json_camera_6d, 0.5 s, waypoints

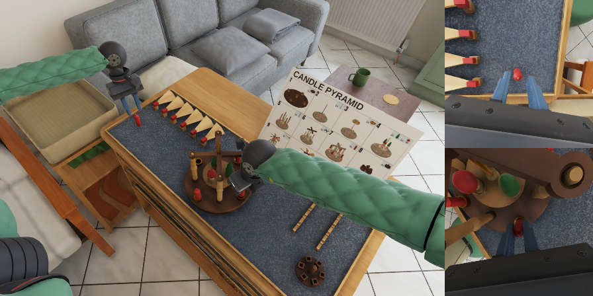R 60 119 816, -14 46 88, 82 -44 36, 16. L -328 -142 1006, 11 73 67, -82 45 -36, 30. Camera 1566, 2 -61 -79
{"right": {"position": [0.060, 0.119, 0.816], "rotation": [-0.553, -0.769, 0.320, 0.822, -0.441, 0.360], "gripper": 0.016}, "left": {"position": [-0.328, -0.142, 1.006], "rotation": [0.562, 0.510, -0.650, -0.820, 0.448, -0.358], "gripper": 0.030}}

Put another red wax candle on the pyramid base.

{"right": {"position": [0.060, 0.128, 0.827], "rotation": [-0.553, -0.769, 0.322, 0.824, -0.445, 0.352], "gripper": 0.000}, "left": {"position": [-0.327, -0.142, 1.006], "rotation": [0.554, 0.517, -0.653, -0.826, 0.441, -0.352], "gripper": 0.030}}
